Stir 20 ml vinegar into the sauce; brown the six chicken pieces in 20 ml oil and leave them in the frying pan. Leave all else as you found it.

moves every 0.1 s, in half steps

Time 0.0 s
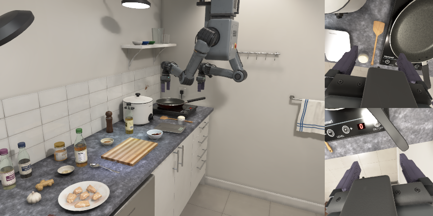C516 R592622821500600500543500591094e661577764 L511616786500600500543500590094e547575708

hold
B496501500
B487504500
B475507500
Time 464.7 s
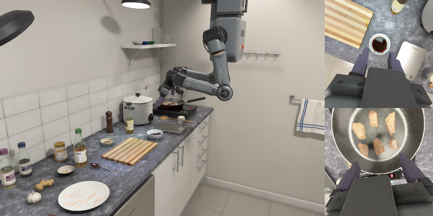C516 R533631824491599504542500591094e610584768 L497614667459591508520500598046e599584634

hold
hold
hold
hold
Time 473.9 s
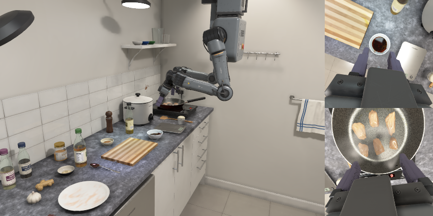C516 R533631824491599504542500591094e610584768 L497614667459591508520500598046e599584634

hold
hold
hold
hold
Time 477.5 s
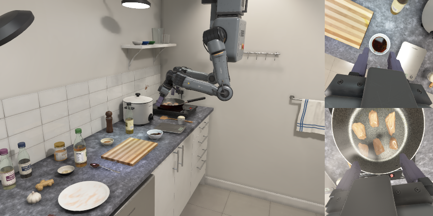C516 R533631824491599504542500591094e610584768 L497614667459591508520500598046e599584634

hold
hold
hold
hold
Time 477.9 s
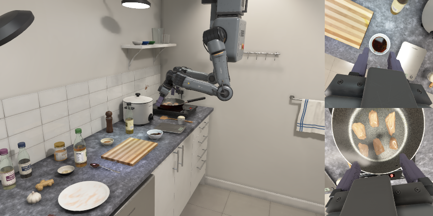C516 R533631824491599504542500591094e610584768 L497614667459591508520500598046e599584634

hold
hold
hold
hold
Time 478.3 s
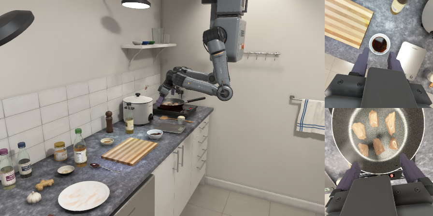C516 R533631824491599504542500591094e610584768 L497614667459591508520500598046e599584634

hold
hold
hold
hold
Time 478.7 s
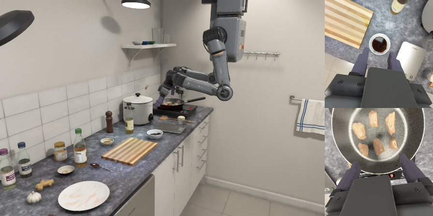C516 R533631824491599504542500591094e610584768 L497614667459591508520500598046e599584634

hold
hold
hold
hold
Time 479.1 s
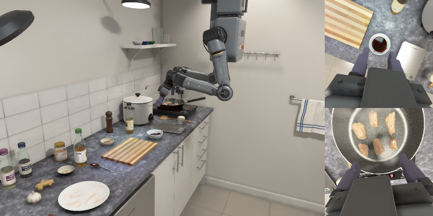C516 R533631824491599504542500591094e610584768 L497614667459591508520500598046e599584634

hold
hold
hold
hold
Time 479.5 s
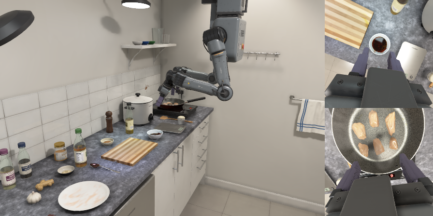C516 R533631824491599504542500591094e610584768 L497614667459591508520500598046e599584634

hold
hold
hold
hold
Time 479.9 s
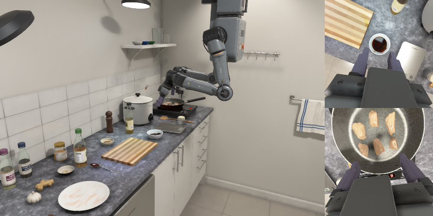C516 R533631824491599504542500591094e610584768 L497614667459591508520500598046e599584634

hold
hold
hold
hold
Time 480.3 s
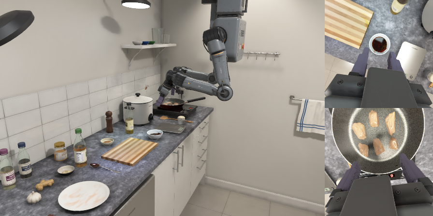C516 R533631824491599504542500591094e610584768 L497614667459591508520500598046e599584634

hold
hold
hold
hold
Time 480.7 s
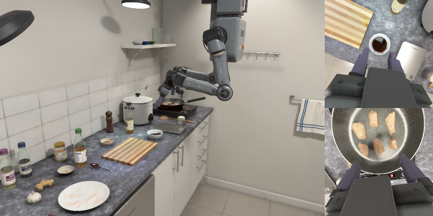C516 R533631824491599504542500591094e610584768 L497614667459591508520500598046e599584634

hold
hold
hold
hold
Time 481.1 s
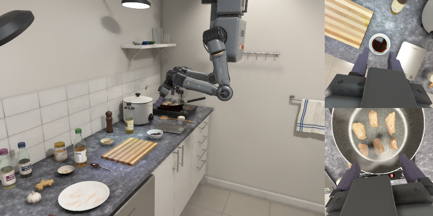C516 R533631824491599504542500591094e610584768 L497614667459591508520500598046e599584634

hold
hold
hold
hold
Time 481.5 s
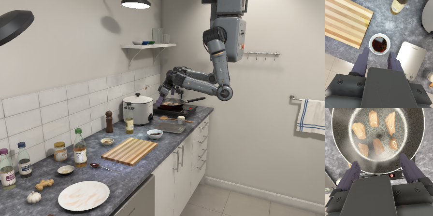C516 R533631824491599504542500591094e610584768 L497614667459591508520500598046e599584634

hold
hold
hold
hold
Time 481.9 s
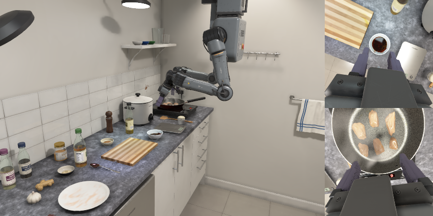C516 R533631824491599504542500591094e610584768 L497614667459591508520500598046e599584634

hold
hold
hold
hold
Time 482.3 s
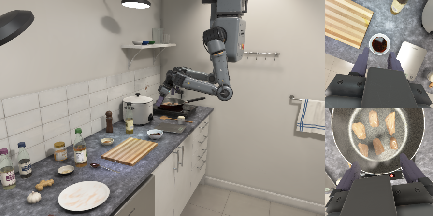C516 R533631824491599504542500591094e610584768 L497614667459591508520500598046e599584634

hold
hold
hold
hold
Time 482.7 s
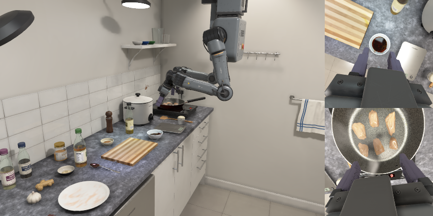C516 R533631824491599504542500591094e610584768 L497614667459591508520500598046e599584634

hold
hold
hold
hold
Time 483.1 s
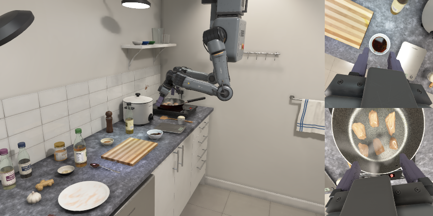C516 R533631824491599504542500591094e610584768 L497614667459591508520500598046e599584634

hold
hold
hold
hold
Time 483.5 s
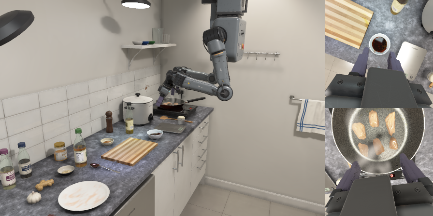C516 R533631824491599504542500591094e610584768 L497614667459591508520500598046e599584634

hold
hold
hold
hold
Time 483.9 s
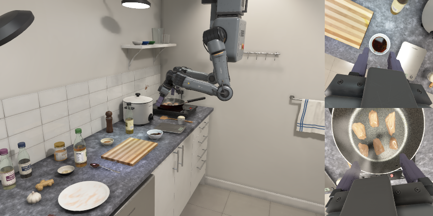C516 R533631824491599504542500591094e610584768 L497614667459591508520500598046e599584634

hold
hold
hold
hold
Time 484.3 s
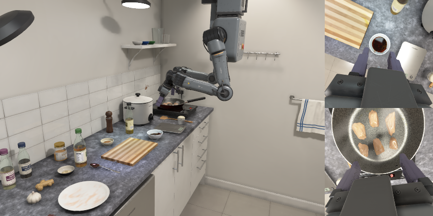C516 R533631824491599504542500591094e610584768 L497614667459591508520500598046e599584634

hold
hold
hold
hold
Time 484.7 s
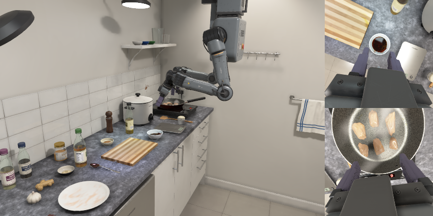C516 R533631824491599504542500591094e610584768 L497614667459591508520500598046e599584634

hold
hold
hold
hold
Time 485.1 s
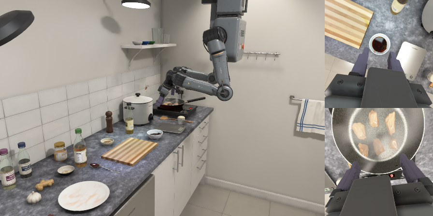C516 R533631824491599504542500591094e610584768 L497614667459591508520500598046e599584634

hold
hold
hold
hold
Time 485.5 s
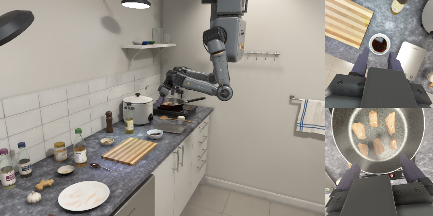C516 R533631824491599504542500591094e610584768 L497614667459591508520500598046e599584634

hold
hold
hold
hold
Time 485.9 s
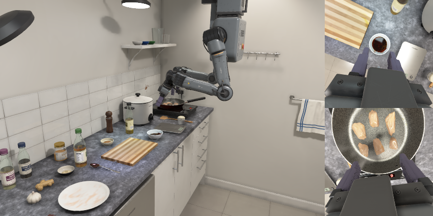C516 R533631824491599504542500591094e610584768 L497614667459591508520500598046e599584634

hold
hold
hold
hold
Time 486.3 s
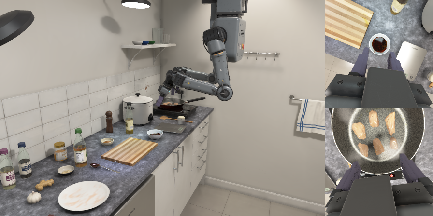C516 R533631824491599504542500591094e610584768 L497614667459591508520500598046e599584634

hold
hold
hold
hold
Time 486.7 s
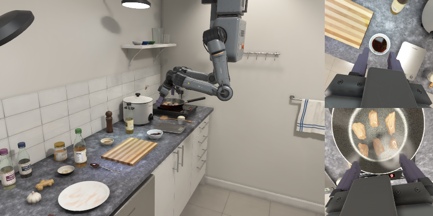C516 R533631824491599504542500591094e610584768 L497614667459591508520500598046e599584634

hold
hold
hold
hold
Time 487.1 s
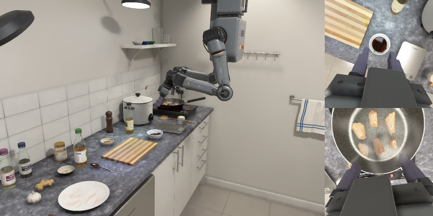C516 R533631824491599504542500591094e610584768 L497614667459591508520500598046e599584634

hold
hold
hold
hold
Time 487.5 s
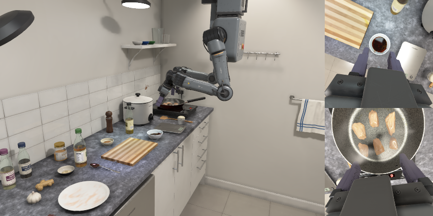C516 R533631824491599504542500591094e610584768 L497614667459591508520500598046e599584634

hold
hold
hold
hold
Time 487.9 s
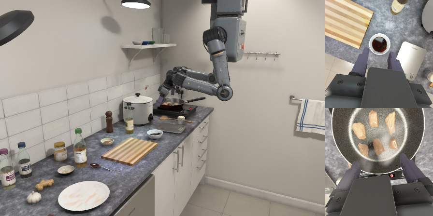C516 R533631824491599504542500591094e610584768 L497614667459591508520500598046e599584634

hold
hold
hold
hold
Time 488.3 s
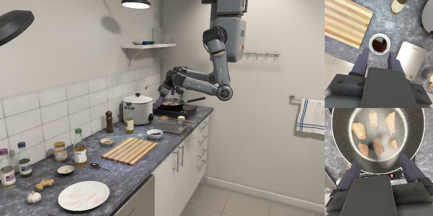C516 R533631824491599504542500591094e610584768 L497614667459591508520500598046e599584634

hold
hold
hold
hold
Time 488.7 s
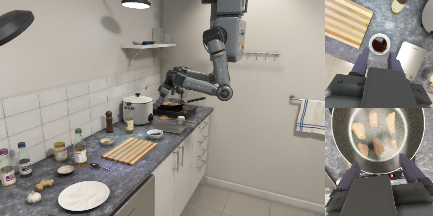C516 R533631824491599504542500591094e610584768 L497614667459591508520500598046e599584634

hold
hold
hold
hold
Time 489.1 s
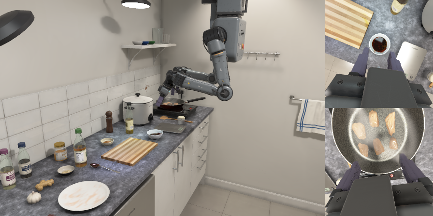C516 R533631824491599504542500591094e610584768 L497614667459591508520500598046e599584634

hold
hold
hold
hold
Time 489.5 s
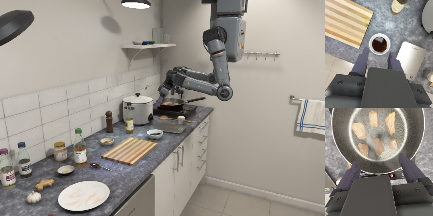C516 R533631824491599504542500591094e610584768 L497614667459591508520500598046e599584634

hold
hold
hold
hold
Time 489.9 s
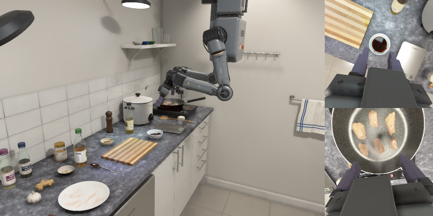C516 R533631824491599504542500591094e610584768 L497614667459591508520500598046e599584634

hold
hold
hold
hold
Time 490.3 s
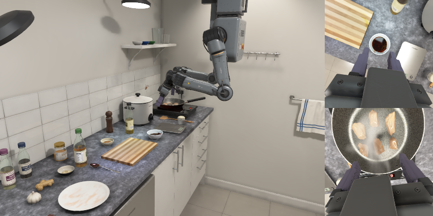C516 R533631824491599504542500591094e610584768 L497614667459591508520500598046e599584634

hold
hold
hold
hold
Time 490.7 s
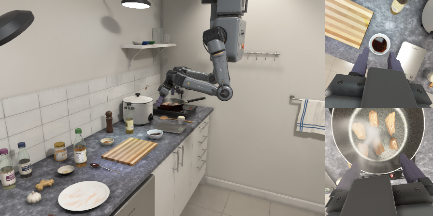C516 R533631824491599504542500591094e610584768 L497614667459591508520500598046e599584634

hold
hold
hold
hold
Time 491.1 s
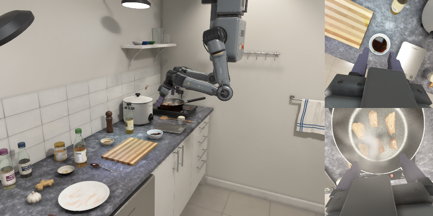C516 R533631824491599504542500591094e610584768 L497614667459591508520500598046e599584634

hold
hold
hold
hold
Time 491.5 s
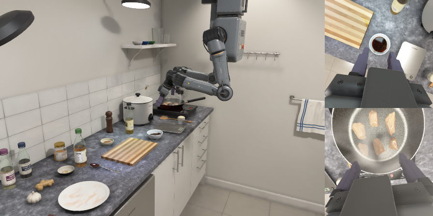C516 R533631824491599504542500591094e610584768 L497614667459591508520500598046e599584634

hold
hold
hold
hold
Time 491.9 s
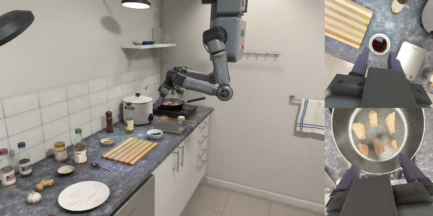C516 R533631824491599504542500591094e610584768 L497614667459591508520500598046e599584634

hold
hold
hold
hold
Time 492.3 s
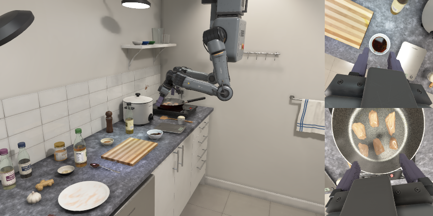C516 R533631824491599504542500591094e610584768 L497614667459591508520500598046e599584634

hold
hold
hold
hold
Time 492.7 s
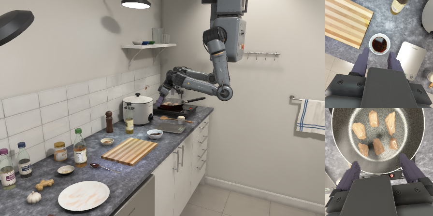C516 R533631824491599504542500591094e610584768 L497614667459591508520500598046e599584634

hold
hold
hold
hold
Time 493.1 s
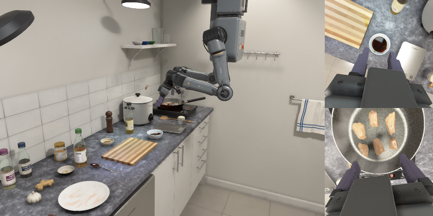C516 R533631824491599504542500591094e610584768 L497614667459591508520500598046e599584634

hold
hold
hold
hold
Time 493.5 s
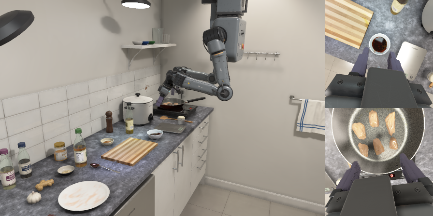C516 R533631824491599504542500591094e610584768 L497614667459591508520500598046e599584634

hold
hold
hold
hold
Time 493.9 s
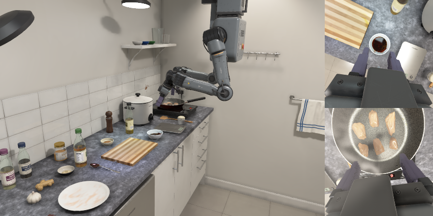C516 R533631824491599504542500591094e610584768 L497614667459591508520500598046e599584634

hold
hold
hold
hold
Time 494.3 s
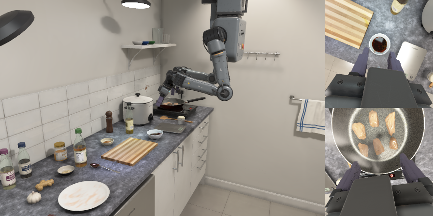C516 R533631824491599504542500591094e610584768 L497614667459591508520500598046e599584634

hold
hold
hold
hold
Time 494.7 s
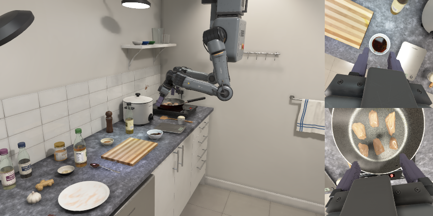C516 R533631824491599504542500591094e610584768 L497614667459591508520500598046e599584634

hold
hold
hold
hold
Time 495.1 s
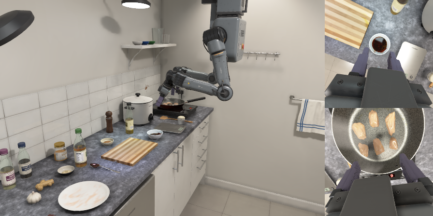C516 R533631824491599504542500591094e610584768 L497614667459591508520500598046e599584634

hold
hold
hold
hold
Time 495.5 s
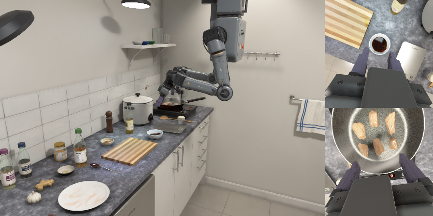C516 R533631824491599504542500591094e610584768 L497614667459591508520500598046e599584634

hold
hold
hold
hold
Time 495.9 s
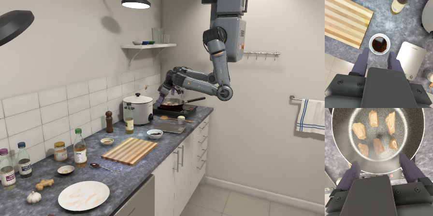C516 R533631824491599504542500591094e610584768 L497614667459591508520500598046e599584634

hold
hold
hold
hold
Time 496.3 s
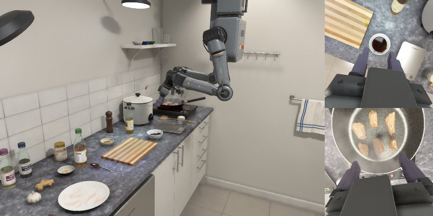C516 R533631824491599504542500591094e610584768 L497614667459591508520500598046e599584634

hold
hold
hold
hold
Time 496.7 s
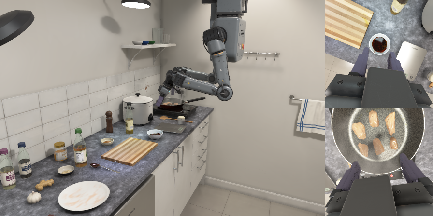C516 R533631824491599504542500591094e610584768 L497614667459591508520500598046e599584634

hold
hold
hold
hold
